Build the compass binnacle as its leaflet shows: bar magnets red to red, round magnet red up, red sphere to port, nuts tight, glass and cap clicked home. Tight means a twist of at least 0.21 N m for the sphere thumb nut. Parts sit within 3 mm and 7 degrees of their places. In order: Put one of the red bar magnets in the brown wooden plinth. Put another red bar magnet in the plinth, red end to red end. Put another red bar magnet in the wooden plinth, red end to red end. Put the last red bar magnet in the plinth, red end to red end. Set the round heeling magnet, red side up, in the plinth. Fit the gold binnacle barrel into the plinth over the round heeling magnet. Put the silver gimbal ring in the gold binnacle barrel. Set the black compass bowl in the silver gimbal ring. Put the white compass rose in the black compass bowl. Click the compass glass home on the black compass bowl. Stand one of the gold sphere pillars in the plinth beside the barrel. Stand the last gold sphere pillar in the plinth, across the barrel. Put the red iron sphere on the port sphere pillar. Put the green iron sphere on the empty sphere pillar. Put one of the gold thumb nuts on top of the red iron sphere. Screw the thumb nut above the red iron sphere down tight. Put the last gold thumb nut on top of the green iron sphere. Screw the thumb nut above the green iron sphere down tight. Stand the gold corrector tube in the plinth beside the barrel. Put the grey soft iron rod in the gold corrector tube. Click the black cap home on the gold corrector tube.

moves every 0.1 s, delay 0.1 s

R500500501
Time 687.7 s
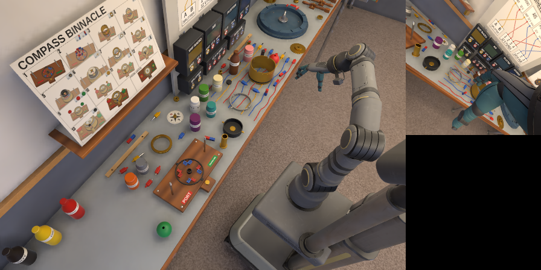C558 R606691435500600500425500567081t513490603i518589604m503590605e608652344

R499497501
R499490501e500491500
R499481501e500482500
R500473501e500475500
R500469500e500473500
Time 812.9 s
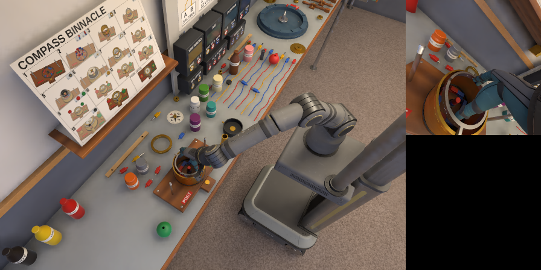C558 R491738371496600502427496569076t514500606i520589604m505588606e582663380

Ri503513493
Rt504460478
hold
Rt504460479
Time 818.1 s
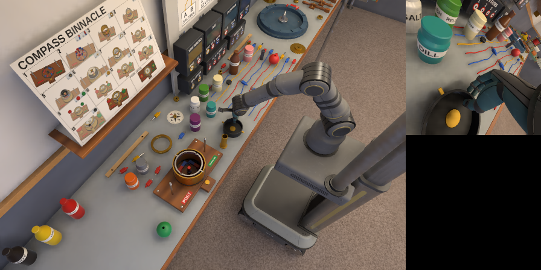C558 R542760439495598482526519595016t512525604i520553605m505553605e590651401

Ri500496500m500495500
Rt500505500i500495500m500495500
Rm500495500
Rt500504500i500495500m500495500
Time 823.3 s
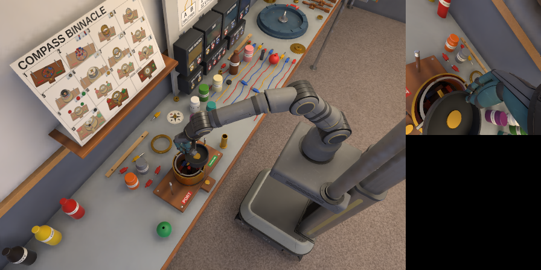C558 R486727377521597491411523539000t512534604i522543604m505544605e577657387

R480510492499489500500
hold
hold
hold
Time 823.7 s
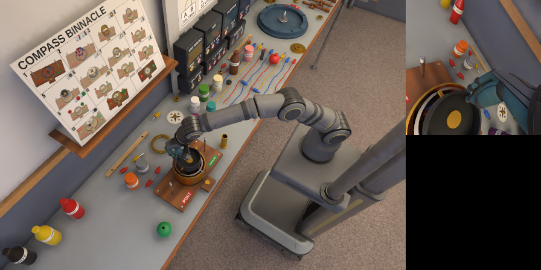C558 R479731375522597493407523528000t512534604i522543604m505544605e570665387

hold
R500499501
hold
R500499501501502500500
R500501502502506501500
R500503502502507502500
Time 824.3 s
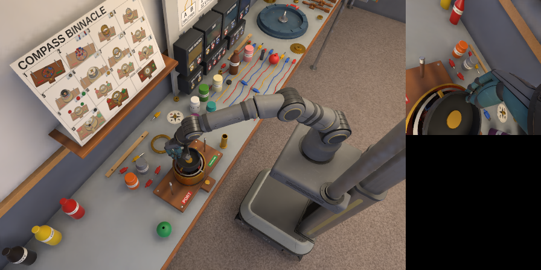C558 R479731375522597493407523529000t512534604i522543604m505544605e570665387

R500505502503506503500
R500505502503503504500t507537475
R501506501504501505500
R501506501504500505500
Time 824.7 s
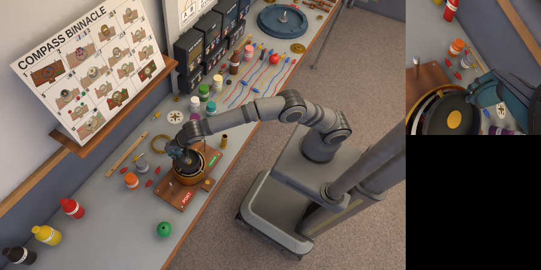C558 R478733375518598495408518535000t512534604i522543604m505544605e571665385

R501506501504500505500
R501506501503500505500
R501504500504500506500
R502503500504500507500
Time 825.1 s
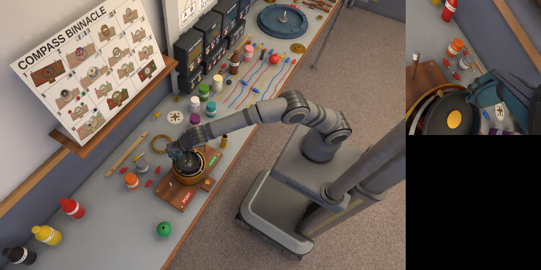C558 R478736375512599500407511536000t512534604i522543604m505544605e572663383

R502502500504500506500
R503501500503500505500
R503500500502500503500
R503499499501500502500
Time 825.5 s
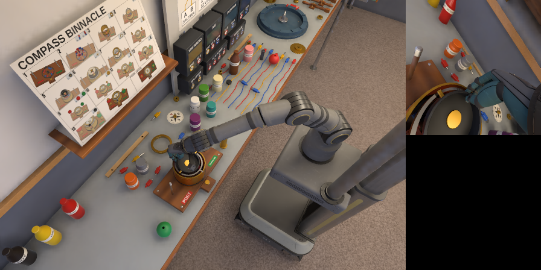C558 R479737375504600504407503536000t512534604i522543604m505544605e574662380

R503499499501500501500
R503499499501500501500i494485491m498480486
R503499499501500501500
R502499499501500501500
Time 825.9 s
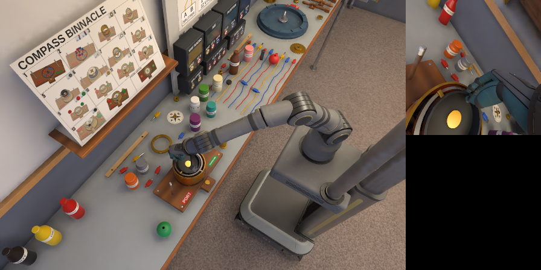C558 R479737375503600505407501536000t512534604i521543604m505544605e575661379

R501499500501500501500
R500499500501500501500
hold
hold
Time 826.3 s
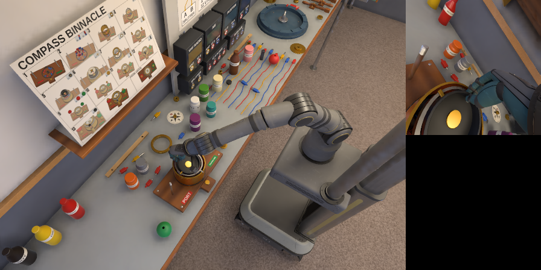C558 R479737374501600507407499536000t512534604i520543604m505544605e576660378

hold
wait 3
R502498502
hold
hold
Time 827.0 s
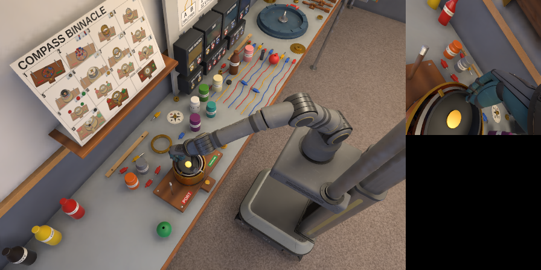C558 R479737374501600507407498536000t512534604i520543604m505544605e576660378

hold
hold
R500499500500500501500t504523489i498491496m499488493
Rt500502500i500499500m500499500
Rt500499500i500501500m500501500
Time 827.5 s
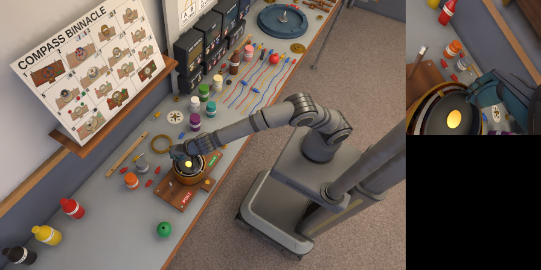C558 R479737375500600507407498536000t512534604i520544604m505544605e576660378

R501499501t500499500i500502500m500502500
Rt500499499i500502499m500502499
Rt500499499i500503500m500503500
Rt500494500i500507501m500507500
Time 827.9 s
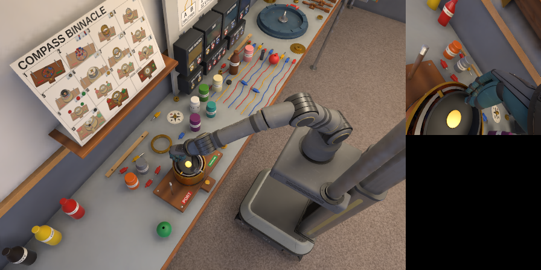C558 R480737374500600507407497536002t512531604i521546604m505547605e576660378

Rt501494500i500507501
hold
hold
hold
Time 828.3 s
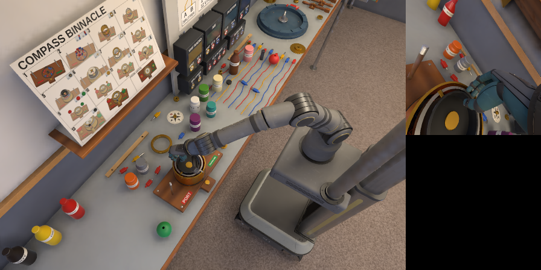C558 R480737374500600507407497536015t513526604i520553605m505553605e576660378

hold
R500499501
hold
R500495502
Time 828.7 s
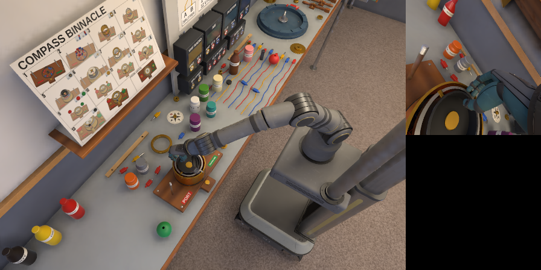C558 R480737375500600507407498536015t513525604i520553605m505553605e576660378

R501487505
R503483513499499500500
R505486527499497500500
R507493539498496500500
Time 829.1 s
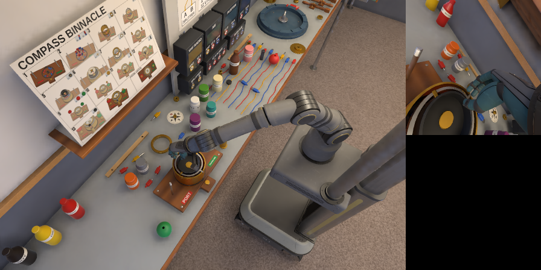C558 R480734377500600507407498536015t513525604i521553605m505553605e577659379

R509501549498495500500
R510509553498495500500
R510519553498494500500
R509527547
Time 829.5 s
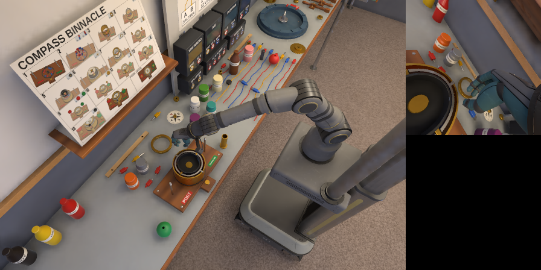C558 R482734392500600505405498531015t513525604i520553605m505553605e580655386

R507533535499496500500
R505531522
R502521511
hold
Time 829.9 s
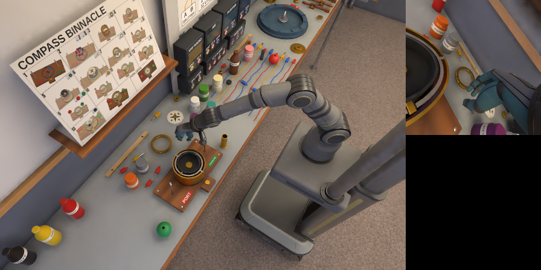C558 R484744402500600503404499527015t513525604i520553605m505553605e578656393

hold
hold
hold
B504500500
B515499500
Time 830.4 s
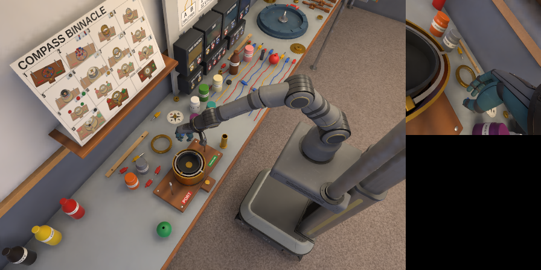C558 R484746403500600503404499527015t513525604i520553605m505553605e577657393

B530498499
B542497499
B546497499
B541498499
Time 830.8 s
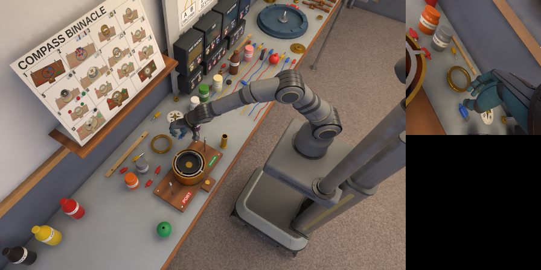C558 R475746410500600504404499527015t513525604i520553605m505553605e568657400

B529498500
hold
hold
hold
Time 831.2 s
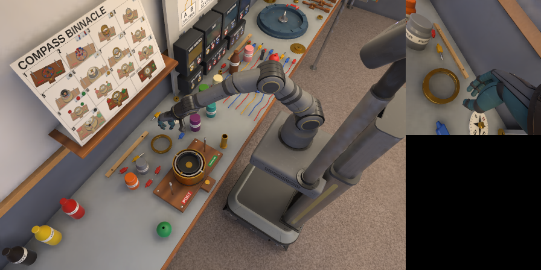C558 R465746418500600503404499527015t513525604i520553605m505553605e558657408

hold
hold
hold
R501500502
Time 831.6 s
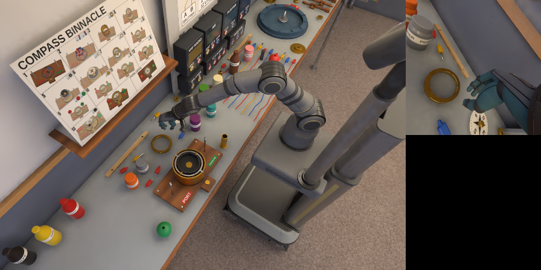C558 R465746418500600503404499527015t513525604i520553605m505553605e558657408

R502502511500499500500
R504504523499498500500
R507507536498496500500
R509509545498495500500
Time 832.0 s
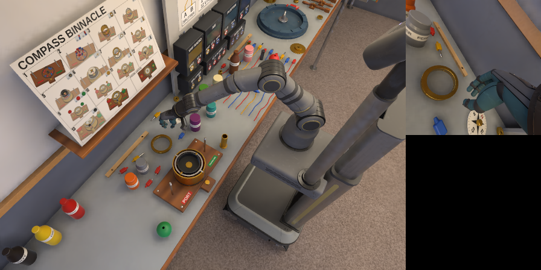C558 R466747422500600503403499525015t513525604i520553605m505553605e558657410

R510511550498495500500
R510511551498495500500
R508510547498495500500
R507507540498496500500
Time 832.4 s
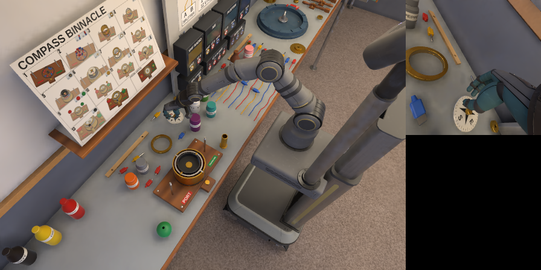C558 R469750437500600501402500520015t513525604i520553605m505553605e559659423

R505505527499497500500
hold
hold
hold
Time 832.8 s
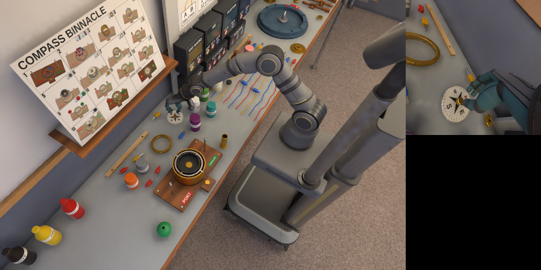C558 R470752445500600500401500517015t513525604i520553605m505553605e561662433

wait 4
R500500500
hold
hold
Rt500494500i499506500m500506500
hold
hold
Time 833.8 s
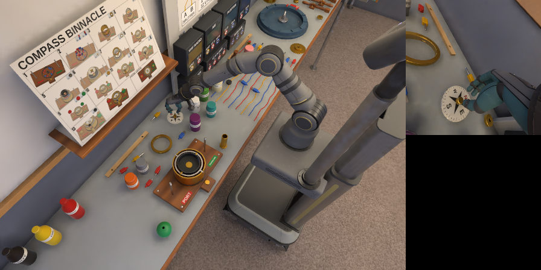C558 R470752445500600500401500517020t513523604i520556605m505556605e561662433

Ri500502500
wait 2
R500503501
R500509501500501500500
R500515501500502500500
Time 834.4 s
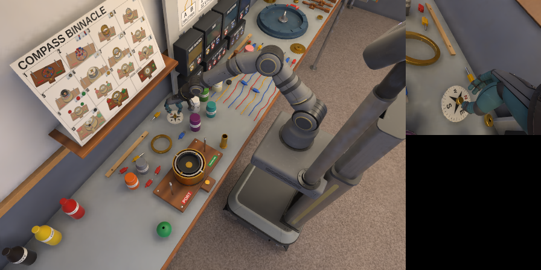C558 R470753445500600500401500517027t513520604i520559605m505559605e561662433

R500520501
R500521501
R500520500
R500514500
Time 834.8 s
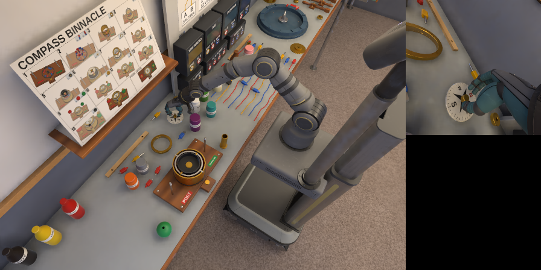C558 R470759445500600500402500518027t513520604i520559605m505559605e559665433

R501508500
hold
hold
Rm501501500
hold
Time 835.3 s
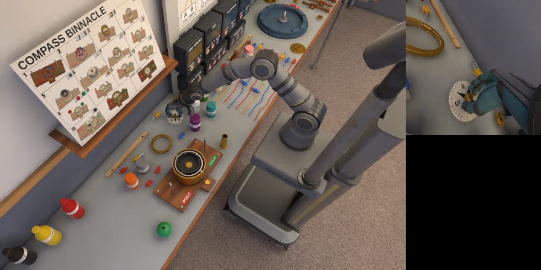C558 R470762445500600500402500518027t513520604i520559605m506559605e557667432

Rt500502500i500498500m500497500
Rt500504500i500496500m500495500
hold
Ri500496500m500495500
Rt500503500i500495500m500495500
Rm500495500
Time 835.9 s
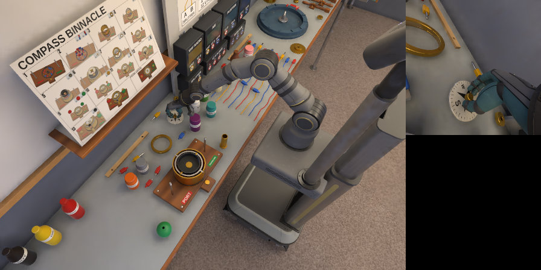C558 R470762445500600500402500518020t513523604i520556605m505555605e557666432

Rt500503500i500495500m500495500
Rt500503500i500495500m500495500
Rt500499500i500495500m500497500
Ri500494500m500501500
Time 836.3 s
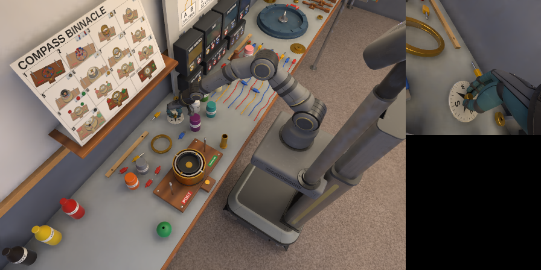C558 R470762445500600500402500518013t513525604i520551606m505549606e557666432

Ri500494500m500501500
Ri500494500
Rt500504499i499498499m500497499
Rt501511498i499497498m500494498
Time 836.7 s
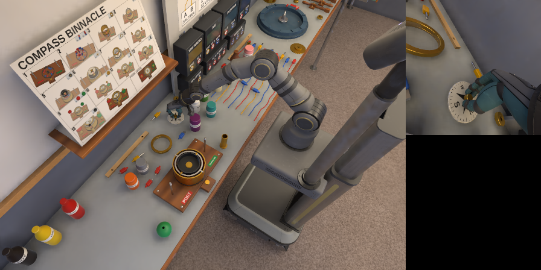C558 R470762445500600500402500518012t513523604i520546606m505550606e557666432

Rt501517495i498495496m499492496
Rt501517495i498493497
R500499501t501517495m499492497
R500489500t501516495i499492497
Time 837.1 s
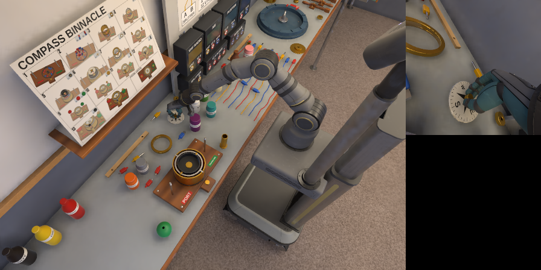C558 R470762445500600500402500518008t513526604i520545605m505547605e557666432

R501477497
R503465487t501515495m500492496
R507459475500499500500
R510460463500498500500
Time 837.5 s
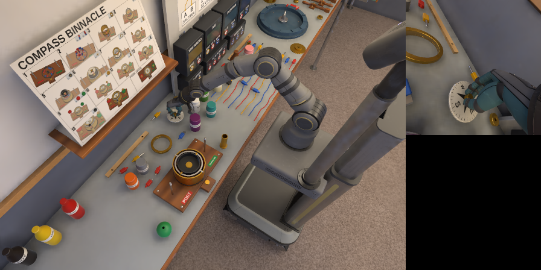C558 R471755443500600500402500518007t513526604i521545605m505548605e559663431

R512464454500497500500
R513471451499497500500
R513476451499497500500
R514478449
